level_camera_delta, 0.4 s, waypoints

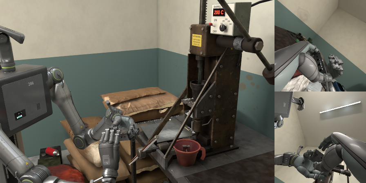R -120 542 1050, 29 -18 94, -31 -95 -9, 57, tips 18 18 148, 24 93 149, 5 93 149, -15 93 145, -32 95 130. L -96 536 1067, -25 18 -95, -94 20 28, 86, tips 15 -6 148, 24 -109 149, 4 -110 149, -15 -103 145, -32 -105 130. Camera 817, -1 30 95, 100 3 0

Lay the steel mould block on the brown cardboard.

R486509454500500499499t500501500i500500500m500500500r500500500l500500500 L518496572500500500485t507452492i500527499m501518498r500500500l500498500
